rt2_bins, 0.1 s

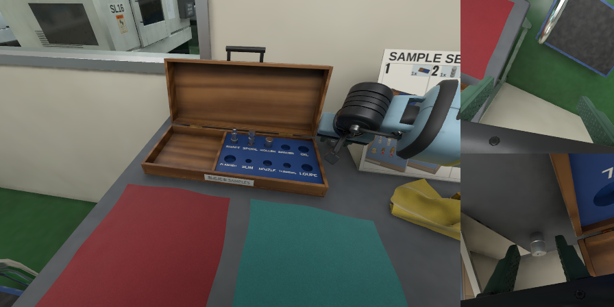R 658 -339 49, 57 -31 -76, 46 89 -1, 48. L 461 381 249, 0 0 -100, 0 100 0, 110. Base. Head -5 40. Camera 242 -7 371, 76 -7 -64, -9 -100 0

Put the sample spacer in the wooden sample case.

0 130 127 126 128 128 128 145 128 128 128 128 128 128 0 128 128 128 128 128
